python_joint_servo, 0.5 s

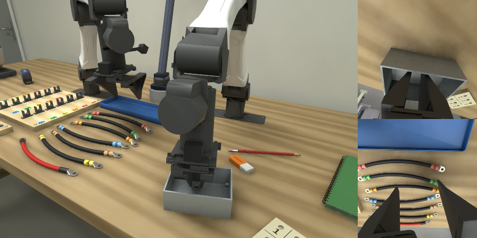R joints 52 33 65 82 88 48, 266 24 106, -4 0 -100, -6 100 1, 75. L joints -1 31 88 52 92 12, 458 304 20, 17 4 -98, -22 98 0, 18. Camera 839 429 344, -83 -36 -42, -39 92 0
right.servo_j([0.904, 0.579, 1.143, 1.439, 1.539, 0.841])
right.gripper.move(0.075)
left.servo_j([-0.017, 0.537, 1.527, 0.907, 1.607, 0.201])
left.gripper.move(0.018)

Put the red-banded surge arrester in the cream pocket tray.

left.servo_j([-0.017, 0.538, 1.527, 0.907, 1.607, 0.201])
left.gripper.move(0.012)
